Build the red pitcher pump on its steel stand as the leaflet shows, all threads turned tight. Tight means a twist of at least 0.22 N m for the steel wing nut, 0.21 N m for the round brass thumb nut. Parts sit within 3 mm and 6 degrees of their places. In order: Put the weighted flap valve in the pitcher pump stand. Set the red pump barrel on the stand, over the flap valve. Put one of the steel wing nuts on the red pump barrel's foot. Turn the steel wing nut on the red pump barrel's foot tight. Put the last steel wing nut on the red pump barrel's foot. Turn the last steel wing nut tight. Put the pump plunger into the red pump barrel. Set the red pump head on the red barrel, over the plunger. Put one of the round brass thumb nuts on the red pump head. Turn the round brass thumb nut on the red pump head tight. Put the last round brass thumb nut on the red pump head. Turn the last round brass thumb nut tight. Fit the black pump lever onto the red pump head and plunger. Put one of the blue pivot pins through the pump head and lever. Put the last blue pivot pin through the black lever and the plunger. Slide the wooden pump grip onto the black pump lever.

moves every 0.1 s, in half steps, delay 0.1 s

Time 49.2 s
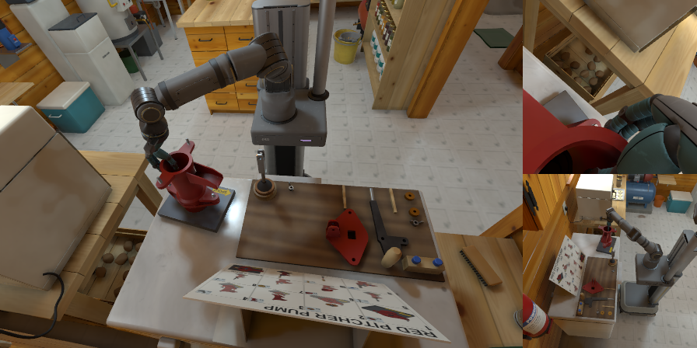C551 R421634367537592492410538522026t513520605i520559605m506559605e497576404

R499434502
R500430500
R500436500
R500452500
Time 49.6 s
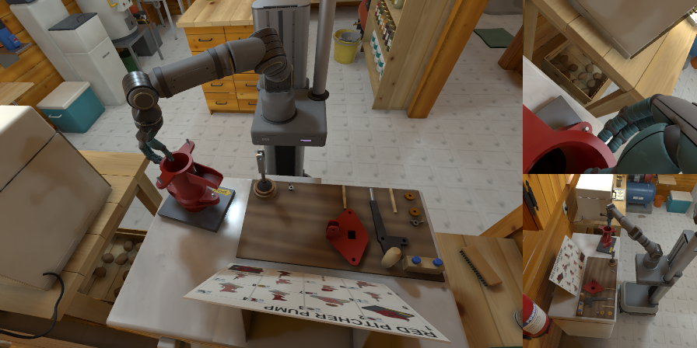C551 R421624367537592492410538522026t513520605i520559605m506559605e496574406

R500472500
hold
hold
hold
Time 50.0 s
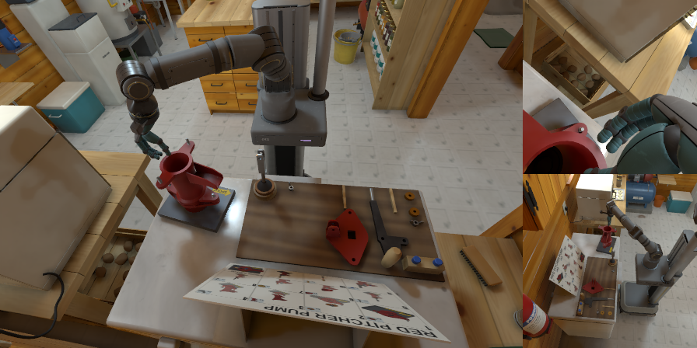C551 R421619367537592492410538522026t513520605i520559605m506559605e495573407

hold
hold
hold
R497500497
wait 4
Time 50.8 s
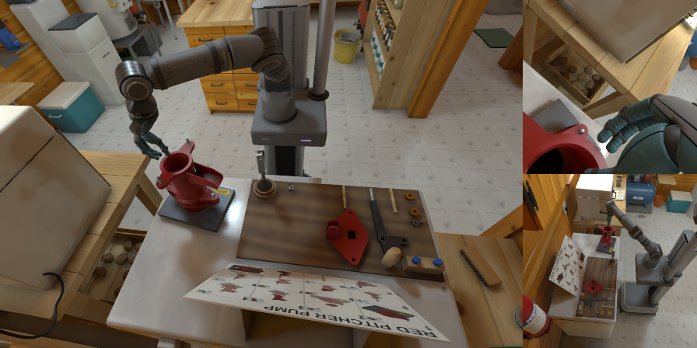C551 R421619366537592492410538522026t513520605i520559605m506559605e495573407

Rt500499500i500501501m500499500
Rt500493501i499508502m499493497
Rt500482501i497519502m498484482
Rt500474499i495525499m499479467
Rt500476497i494521496m501486465
Rm501496478
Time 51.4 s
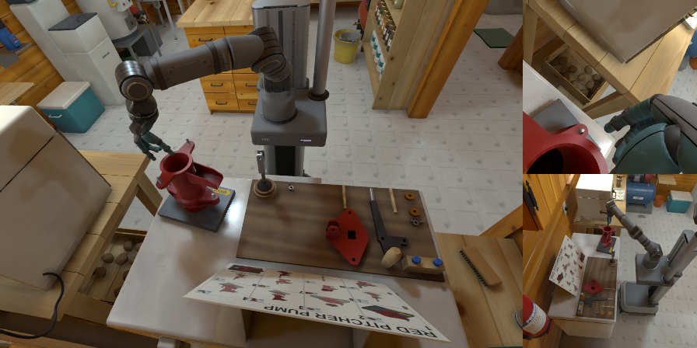C551 R421619366537592492410538522047t513501606i517581607m504539580e495573407

Rm500499491
Rm500500495
hold
hold
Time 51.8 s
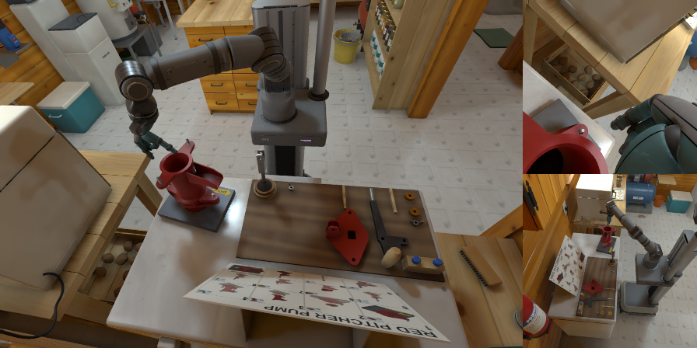C551 R421619366537592492410538522059t513490603i513586605m505537564e495573407

hold
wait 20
Re494490511
Re487480523
Re482474532
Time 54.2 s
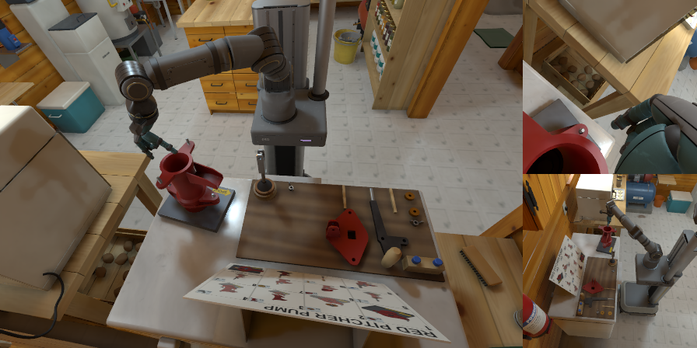C551 R421619366537592492410538522059t513490603i513586605m505537562e494573407

Re480474535
R502494501t500508502i499497501e481476533
R507476505t500514502i499491501e491478531
R519454512500496500500t500517501i500488500
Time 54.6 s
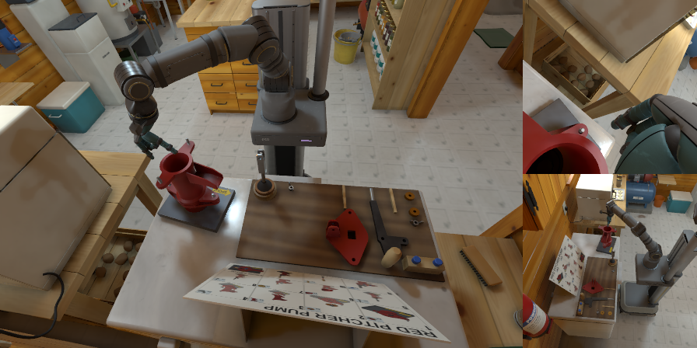C551 R421619366537592492410538522058t513491603i513586605m505537562e491569413

R548434520503490497500i500490500
R579426528506482496500t500510500i500491500
R615436530510476495500t500512500i500489500
R642454530512470496500t500512500i500490500
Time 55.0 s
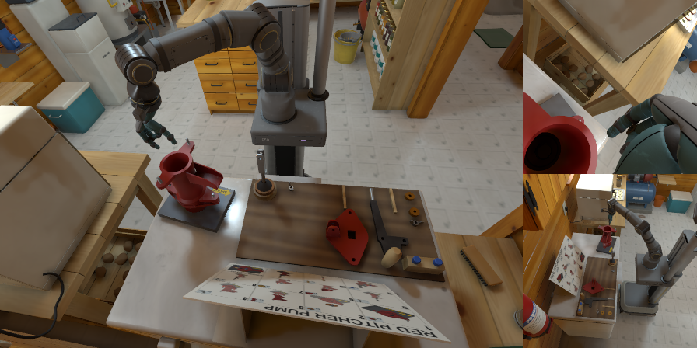C551 R427610369538592494410539518034t513508604i513573606m505537562e494564419

R659482532513468499500i500490500
R667506533512466502500t501509498i501490498m500500499
R668524536511466506500t500499500i500497500m500499500
R671532535508464512500t500503500i500493499
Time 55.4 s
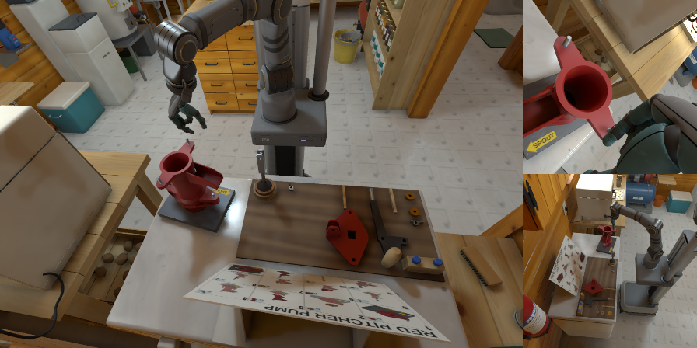C551 R452605375539592507408538505016t513520604i513560605m505537562e502555438

R672536533504462518500t501515496i502483495m500500498
R674536527499462525500t500499500i500501500m500501500
R671540517489460530500
R664542506481458533500t499491502m500500502
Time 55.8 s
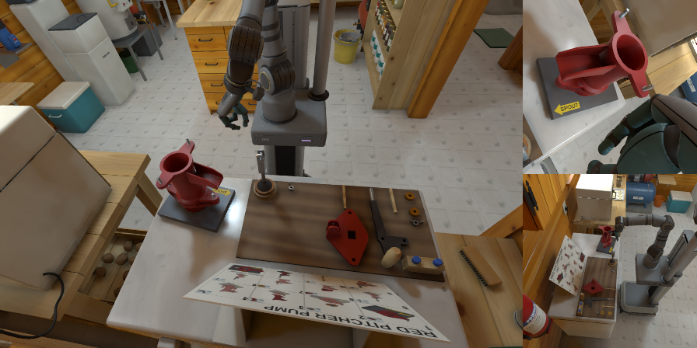C551 R480611380527595517405530486001t514528603i514548603m505537561e495553457

R640548491476460529500
R608556479474466524500
R573576472477474517500
R547602473483482511500
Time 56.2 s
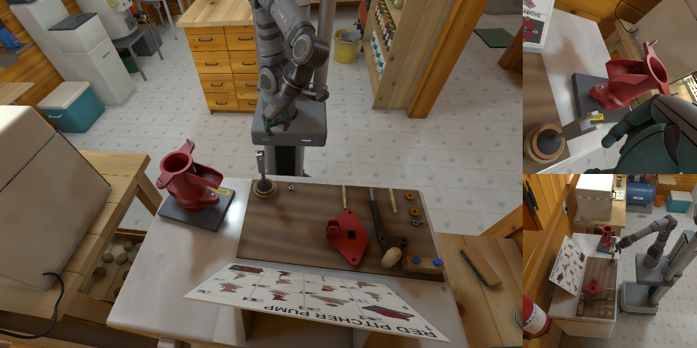C551 R504618380506599509408509463016t513519604i513559605m505537563e496553459

R525630479490490505500
R512652485495494502500
R504662491
R501658492
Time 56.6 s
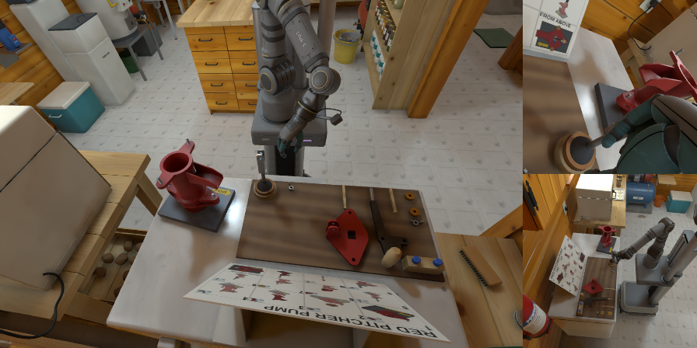C551 R510638376500600501411501455016t513519605i513559605m505537563e503553451

R500630496
R499596497
R498554499498500499500
R498526499
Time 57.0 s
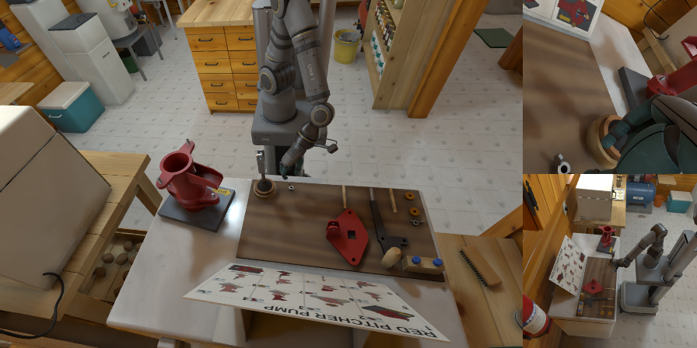C551 R511661375500600501411500454016t513519605i513559605m505537563e514556438

hold
hold
hold
R499514497500510500500e520508486
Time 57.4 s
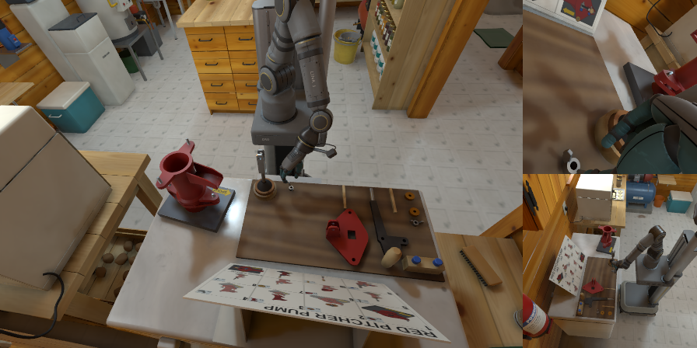C551 R511665375500600500411500455016t513519605i513559605m505537563e516557435

R500532496500520500500
R500548496500522500500
R498552495
R497546497
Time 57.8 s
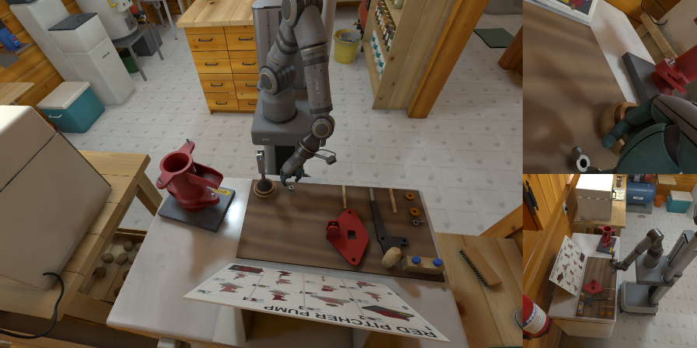C551 R511670374500600500407500463016t513519605i513559605m505537563e520559432

R498536499
R498522499
hold
hold
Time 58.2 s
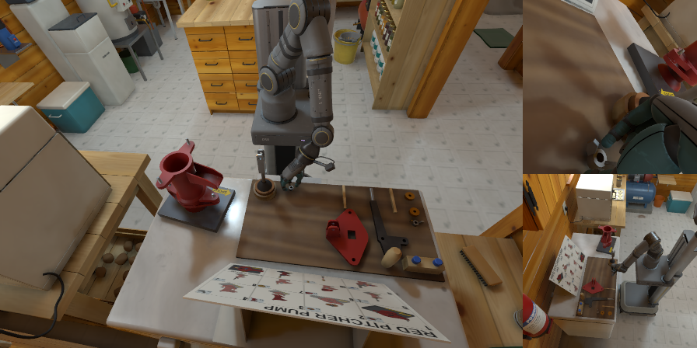C551 R511676374500600500407500464016t513519605i513559605m505537563e525562427

hold
Rt500504500i499498500
Rt500506500i499496500
Ri500496500
Rt500505500i500495500
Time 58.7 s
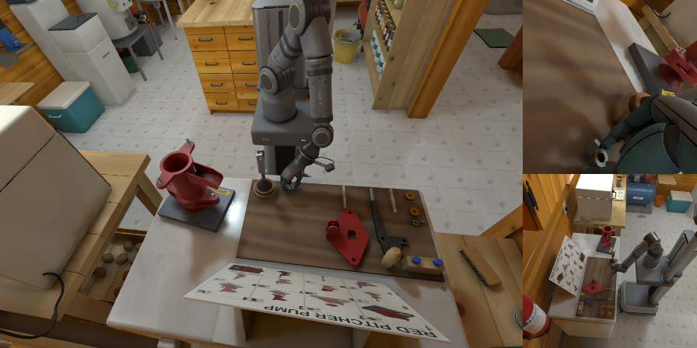C551 R511676374500600500407500464011t513523605i512557605m505537563e525563427

Rt500504500i500495500
Rt500504500i500495500
Rt500505500i501495500
Rt500504499i501495499m500500499
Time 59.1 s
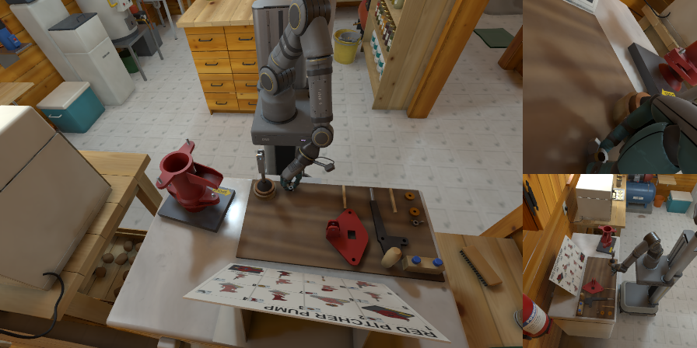C551 R511676374500600500407500464005t513527605i513553606m505537563e525563427

Rt501509497i502491497m500500497
Rt501514495i502487495
R498498499m500500497
R498482499t501514495i502486495m500500497
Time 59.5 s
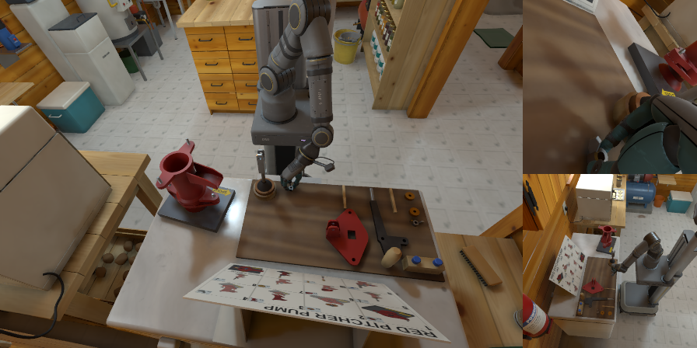C551 R511676374500600500407500464003t513528604i513551605m505537560e525563427

R498466499
R496452494m500500497
R493446485499498497500
R481442454495494496500
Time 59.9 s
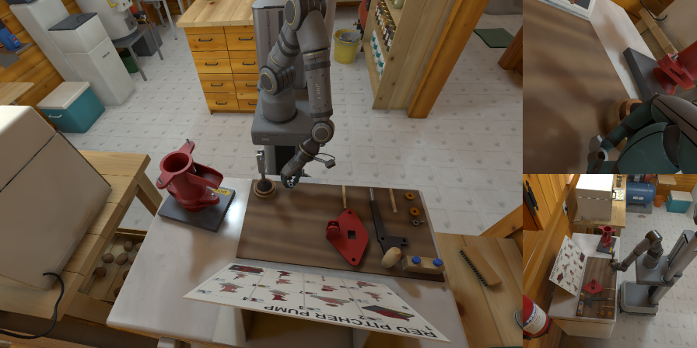C551 R510670373500600500407500464003t513529604i513551605m505537557e522560429

R468440422491488495500m500500498
R452440388488482491500
R441440367486476491500
R432440357483472489500m500500498
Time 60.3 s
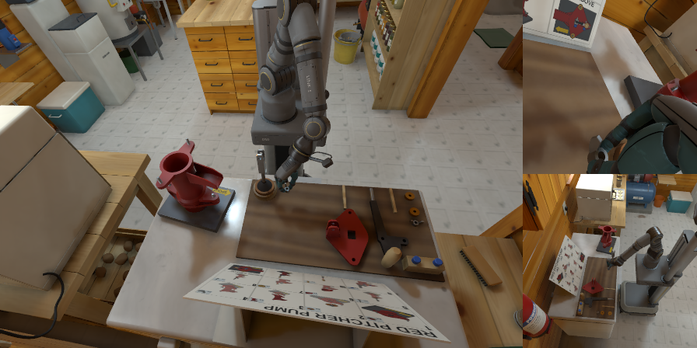C551 R505661360504600496409502458003t513529604i513551605m505537555e517558431

R423438358482470491500
R414434365481466495500
R402432373482464497500
R391428386482462502500
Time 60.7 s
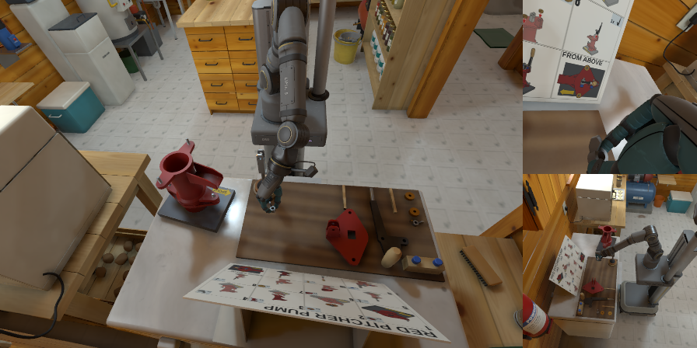C551 R493650337510599488418501442003t513529604i513551605m505537553e512560426

R381426397482460504500
R371424417485458507500
R364422436486456510500
R357418461489452513500
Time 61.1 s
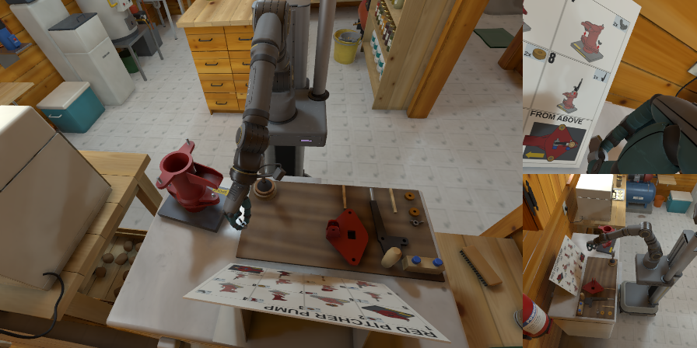C551 R474639321512598482434494425003t513529604i513551605m505537553e501562420

R352416485492452516500
R352416513494452517500
R356418536497454518500
R360422560500454517500
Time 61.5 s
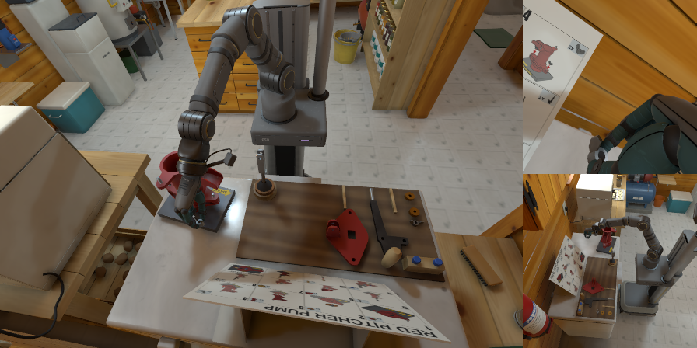C551 R450625318508598481457487411003t513529604i513551605m505537553e482565423

R363424579504456517500
R370430594507458515500
R379436604510460512500
R392450617512462509500
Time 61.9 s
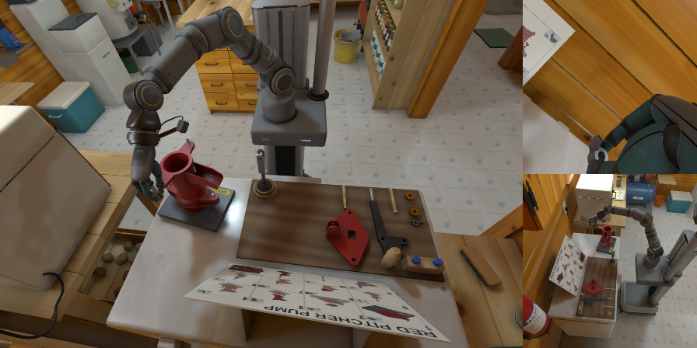C551 R428613331503599485481486403003t513529604i513551605m505537553e469568431

R404466630512466507500e454520547
R414496638515468506500e459518553
R422526639516470504500
R440556620514474503500
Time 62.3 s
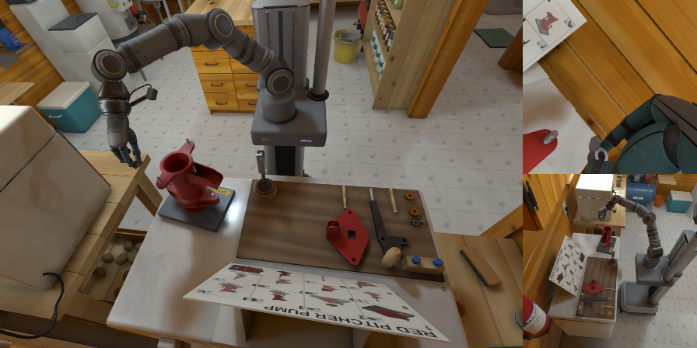C551 R412608353501600492501492400003t513529604i513551605m505537553e461571439

R458580595512480502500
R485610563508486501500
R506634536506492500500
R519650518504494501500
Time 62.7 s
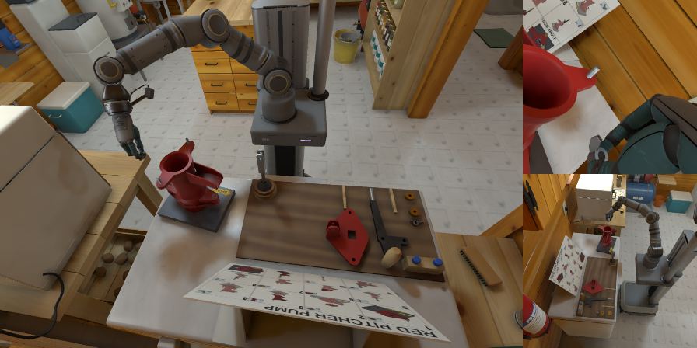C551 R405622368501600498513498401003t513529604i513551605m505537553e457573446

R525648507
R524626505502498501500
R519594501
R513554500t502513496m500501499
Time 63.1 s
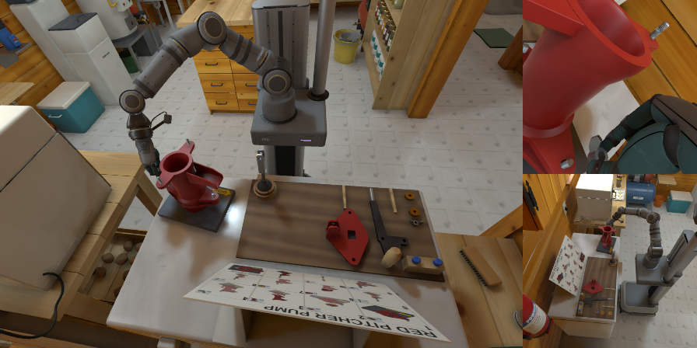C551 R409646370500600500515500401003t513529604i513551605m505537553e454576450

hold
hold
hold
hold
